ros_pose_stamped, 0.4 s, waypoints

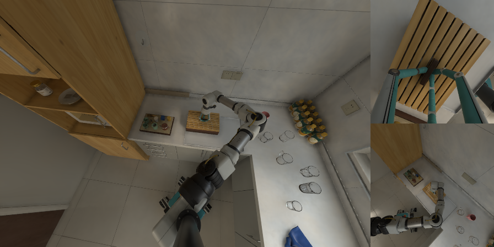R 360 -624 90, 0 0 -100, -59 80 0, 5, tips 0 -20 198, 3 1 199, -3 1 199. Base. Head -46 59. Camera 48 -63 1075, 36 -36 -86, -72 -70 0
pose: {position: {x: 0.3601, y: -0.6240, z: 0.0902}, orientation: {x: 0.312, y: -0.950, z: -0.002, w: 0.001}}
gripper: {position: 0.0051}
thumb: {thumb_x: 0.0000, thumb_y: -0.0202, thumb_z: 0.1976}
index: {index_x: 0.0035, index_y: 0.0006, index_z: 0.1990}
middle: {middle_x: -0.0030, middle_y: 0.0005, middle_z: 0.1992}
base: {forward: 0.0000, left: 0.0000, turn_left: 0.000}
head: {pan: -0.799, tilt: 1.026}

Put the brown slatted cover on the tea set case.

pose: {position: {x: 0.3834, y: -0.6022, z: 0.1657}, orientation: {x: 0.312, y: -0.950, z: 0.000, w: 0.000}}
gripper: {position: 0.0495}
thumb: {thumb_x: 0.0000, thumb_y: 0.0092, thumb_z: 0.1860}
index: {index_x: -0.0355, index_y: -0.0204, index_z: 0.1734}
middle: {middle_x: 0.0362, middle_y: -0.0208, middle_z: 0.1735}
base: {forward: 0.0001, left: -0.0001, turn_left: 0.000}
